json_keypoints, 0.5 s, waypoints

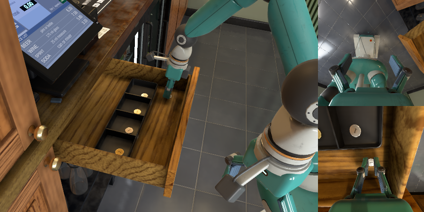R 226 -599 18, 9 -9 -99, -71 -71 0, 14. L 432 -72 244, 0 0 -100, 0 -100 0, 96. Camera 715 33 650, -44 -61 -66, -85 52 9
{"right": {"points": [215.1, -588.1, 137.2, 238.4, -587.3, 18.2, 214.3, -611.4, 18.2]}, "left": {"points": [432.4, -72.1, 364.3, 432.2, -130.3, 244.4, 432.3, -14.3, 244.2]}}

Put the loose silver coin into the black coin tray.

{"right": {"points": [215.9, -589.1, 140.0, 247.4, -580.1, 21.1, 207.1, -620.5, 21.1]}, "left": {"points": [432.5, -72.8, 364.4, 432.4, -130.9, 244.4, 432.5, -14.9, 244.3]}}
